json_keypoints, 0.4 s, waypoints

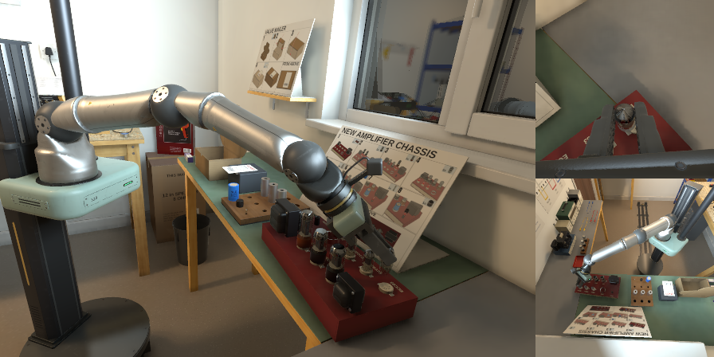R 913 -136 119, 74 4 -68, 6 -100 0, 19. Base. Camera 818 -646 411, -24 91 -33, 96 28 6
{"arm": {"points": [824.5, -141.4, 200.3, 911.7, -116.5, 119.2, 914.1, -155.8, 119.3]}, "base": [0.0, 0.0, 0.000]}

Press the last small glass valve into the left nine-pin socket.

{"arm": {"points": [829.3, -153.1, 186.5, 918.0, -138.2, 106.5, 919.1, -158.3, 106.5]}}
